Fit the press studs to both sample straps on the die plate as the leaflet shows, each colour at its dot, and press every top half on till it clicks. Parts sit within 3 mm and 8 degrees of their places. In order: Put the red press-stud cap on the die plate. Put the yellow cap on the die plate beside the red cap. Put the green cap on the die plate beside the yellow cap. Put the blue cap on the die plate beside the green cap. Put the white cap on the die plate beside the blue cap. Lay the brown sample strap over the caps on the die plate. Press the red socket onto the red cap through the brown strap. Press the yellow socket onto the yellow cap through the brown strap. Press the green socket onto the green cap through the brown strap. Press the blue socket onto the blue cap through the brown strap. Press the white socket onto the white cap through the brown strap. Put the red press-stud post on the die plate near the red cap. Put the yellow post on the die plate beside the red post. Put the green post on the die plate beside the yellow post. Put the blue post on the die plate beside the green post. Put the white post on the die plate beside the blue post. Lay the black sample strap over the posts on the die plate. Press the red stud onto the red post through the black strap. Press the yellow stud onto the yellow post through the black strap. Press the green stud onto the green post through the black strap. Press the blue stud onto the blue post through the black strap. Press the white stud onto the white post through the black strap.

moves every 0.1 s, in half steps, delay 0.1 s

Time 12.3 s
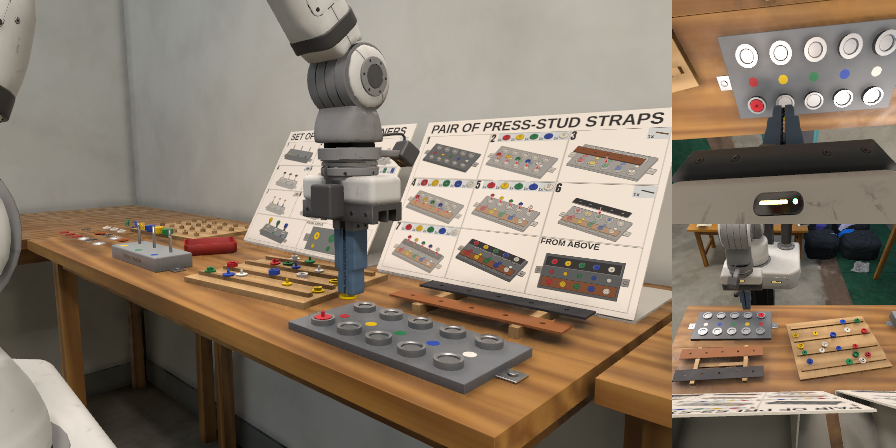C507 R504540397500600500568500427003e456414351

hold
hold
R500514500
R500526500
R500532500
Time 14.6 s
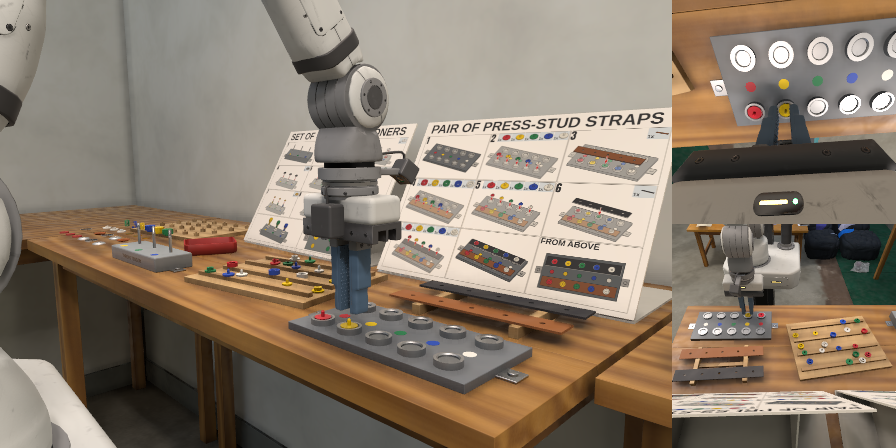C507 R503543398500600500568500426014e459416354

R485460586
R481470606
R482480613
R483486615
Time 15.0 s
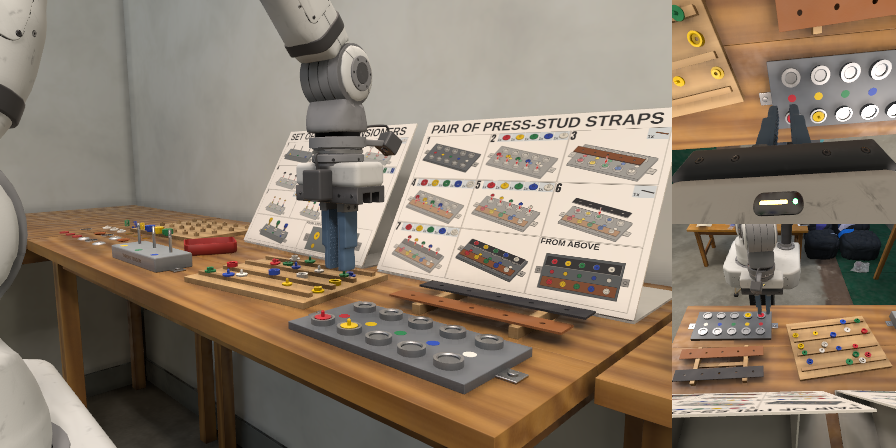C507 R500535417500600499568499427014e457416359

R481492616
R480496614
R482500613
R482502613
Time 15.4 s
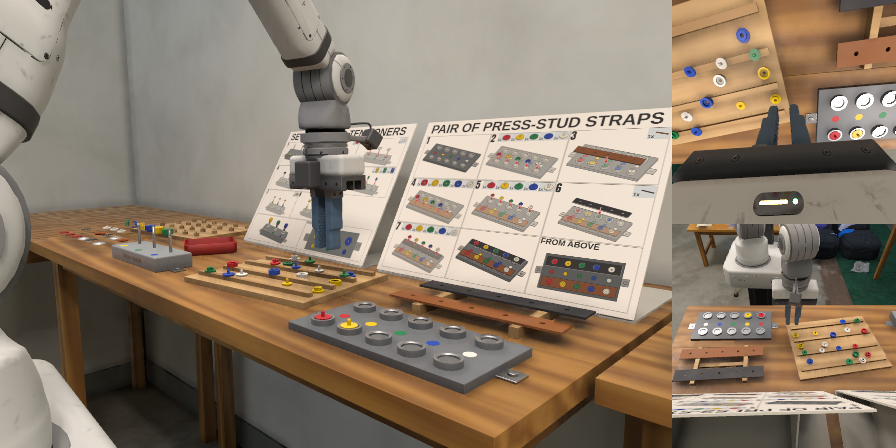C507 R496534441500600499568499427014e458422372

R480504614
R480508614
R483510615
R484512606
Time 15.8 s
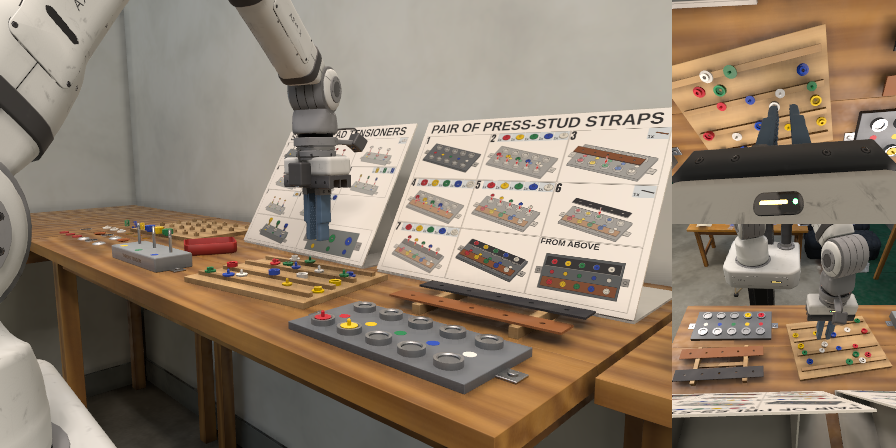C507 R492535465500600499568499427014e459432388

R485514591
R487516568
R493516546
R496510525
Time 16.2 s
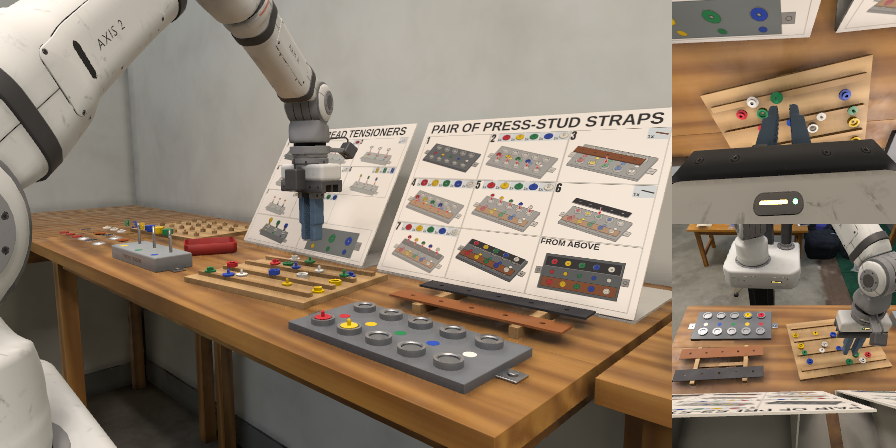C507 R489538483500600499568499427014e460444401

R500504510
hold
hold
hold
hold
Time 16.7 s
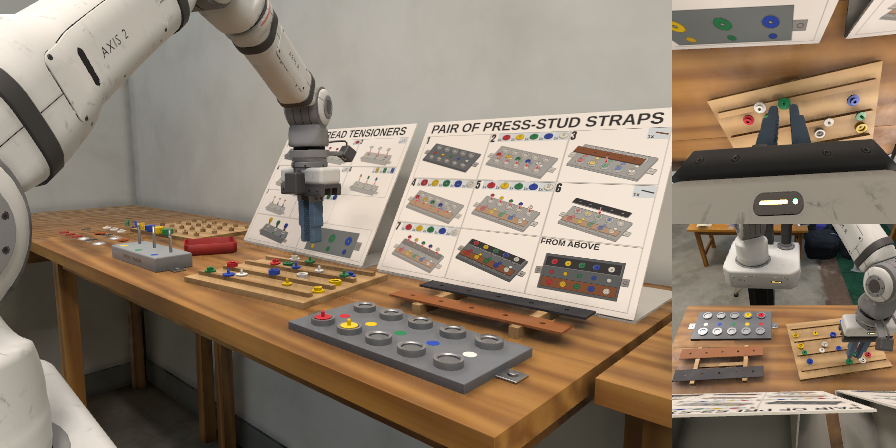C507 R489540485500600499568500427014e460447403

R500512500
R500526500
R500532500
R500528500
R500520500
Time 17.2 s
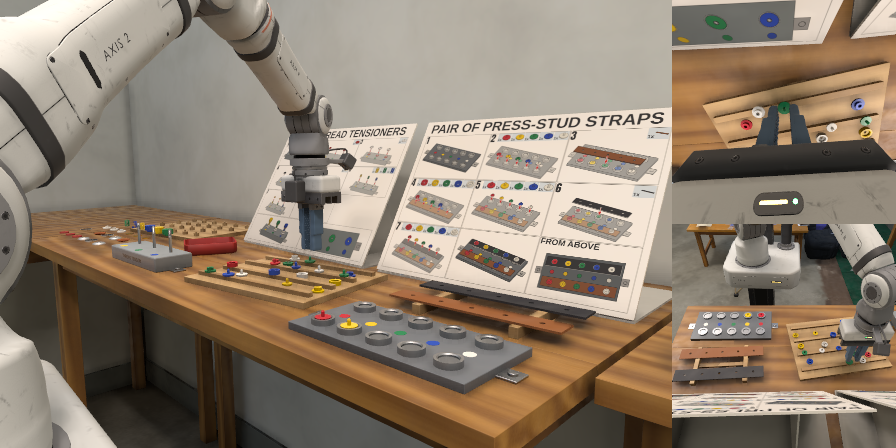C507 R489544485500600499568500427014e460449404

R500516500
R500508500
R500504500
hold
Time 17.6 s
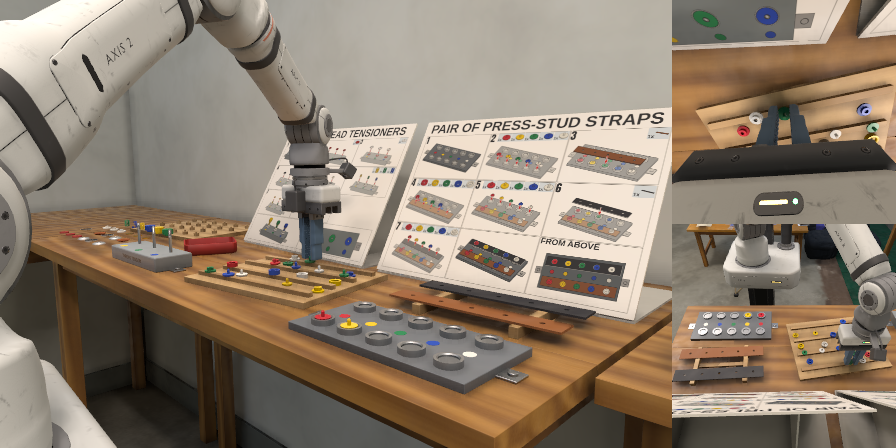C507 R489547485500600499568500427014e461450405

R500500500500500500486
hold
hold
hold
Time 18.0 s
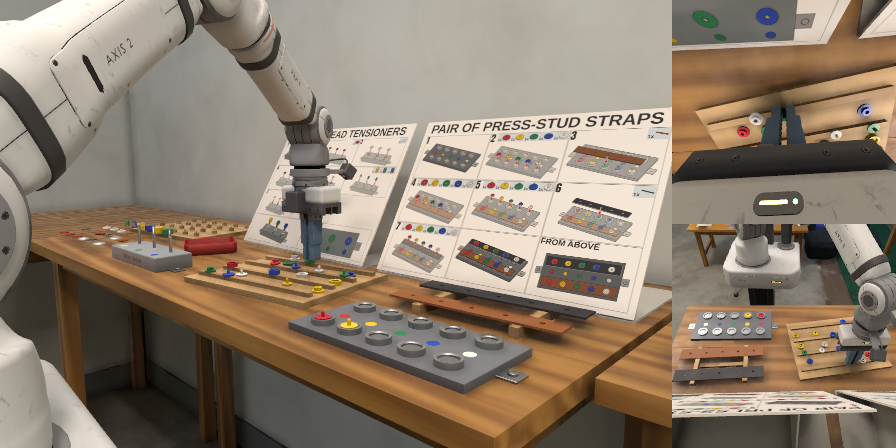C507 R489548485500600499568500427004e461450405

hold
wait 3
R500488500
R499476496
R503460481
